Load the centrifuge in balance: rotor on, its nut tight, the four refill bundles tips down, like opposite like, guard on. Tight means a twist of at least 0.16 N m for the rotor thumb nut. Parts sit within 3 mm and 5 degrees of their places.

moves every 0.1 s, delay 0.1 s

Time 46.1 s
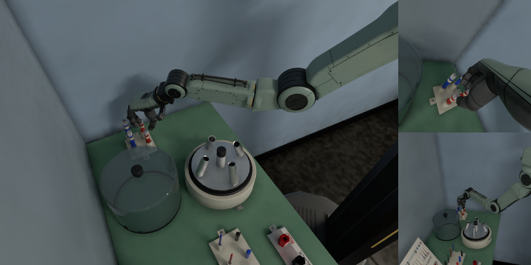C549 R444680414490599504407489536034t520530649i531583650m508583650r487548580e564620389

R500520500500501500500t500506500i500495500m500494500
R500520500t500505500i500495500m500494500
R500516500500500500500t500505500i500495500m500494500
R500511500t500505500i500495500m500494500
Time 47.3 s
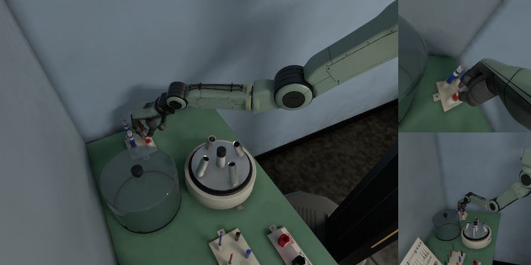C549 R444691414490599504407489536008t520542649i531571650m508568650r487548577e562618389

Ri498493498m500493497r500500497
Rr500500497
Rr500500497
Rr500501497
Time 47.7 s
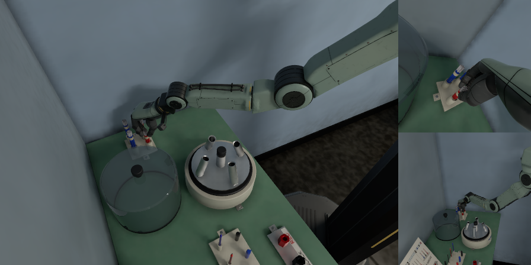C549 R444691414490599504407489536008t520543649i531571650m508568650r487548573e562618389

hold
R500499501r500501497
hold
Rr500501497
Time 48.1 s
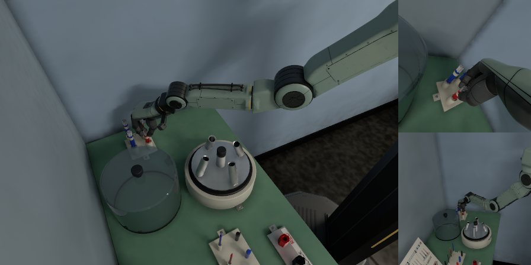C549 R444691414490599504407489536008t520543649i531571650m508568650r487550570e562618389

hold
hold
R500488500r500502499
R500475500
R500467500i499493497
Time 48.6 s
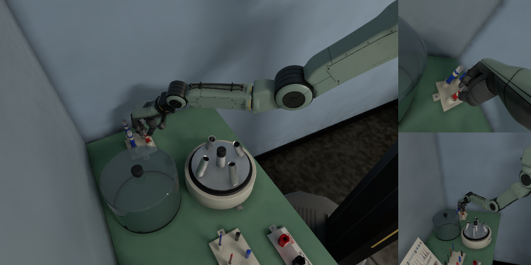C549 R444689414490599504407489536008t520543649i531571650m508568650r487551568e563618389

R501464499t501516495i499492497m499492496
R510464494501500498500t501518494i499491497m499491496
R520466490502501496500
R528468486502502495500
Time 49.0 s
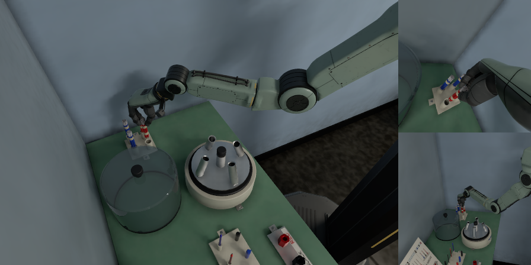C549 R447672413491599505407490536007t519543649i531570650m508568650r487552567e568623387

R535472483503502495500
R540475480503501494500
R545476478503502493500
R549477476504502493500
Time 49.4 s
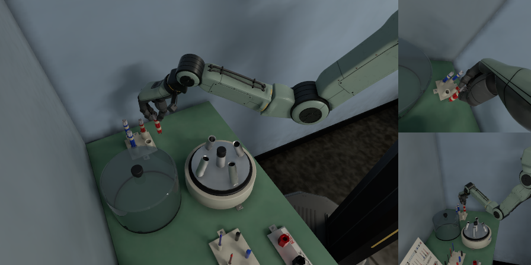C549 R461660406497600509408494538007t519543649i532570650m508568650r487552567e575628383

R552479475504502492500
R553481475504502492500
R554483476504502492500
R554486476504502492500
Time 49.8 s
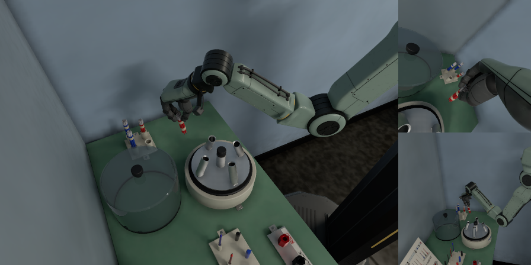C549 R484650395506599515409499541007t519543649i532570650m508568650r487552567e586634377

R554490477504502492500
R553494479503503492500
R546500483503502493500
R536506488503501494500
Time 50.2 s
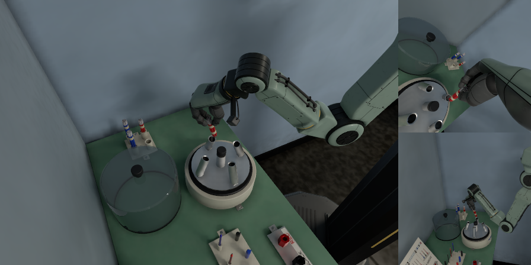C549 R508645385515597520410505544007t519543649i532570650m508568650r487552567e597638372

R523510494501501496500
R512510498
R504506500t501514495i498493497m500493496
R501502500t501512496m500494497
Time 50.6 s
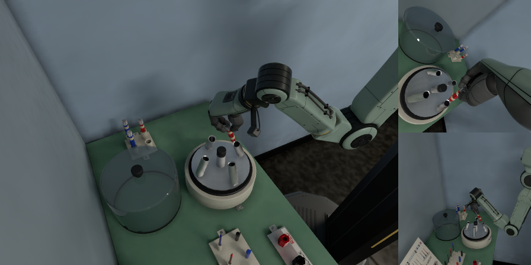C549 R520649381520596522411508545007t519543649i532570650m508568650r487552567e605641372

R500501500500500499500
Ri498494498
R500501500500500499500
R502504502499501498500
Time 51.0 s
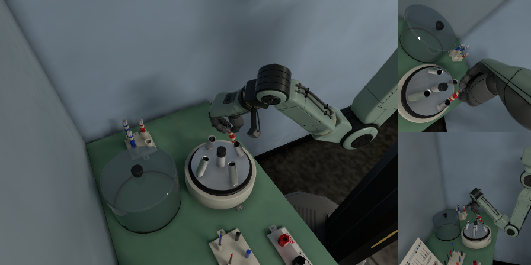C549 R520649381521595522411509545007t519542649i531570650m508567649r487552567e605641372

R504507503498501498500
R504510503
R505512503
R506517503
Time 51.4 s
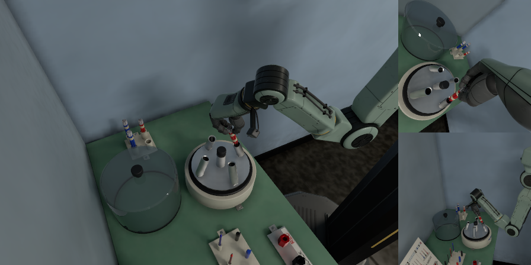C549 R521652382523595520412512546008t519542649i530570650m508567649r487552567e607641373

R507521504
R508524505
R508525504
R507521503500502500500
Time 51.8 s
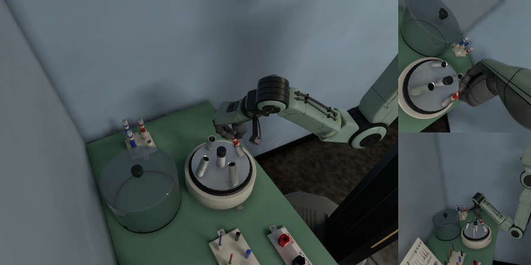C549 R524661384523595520412512546008t519542649i530570650m508567649r487552567e614642374

R506515502500504500500
R504509500500505501500
R502506499500504501500
R501503499500502500500
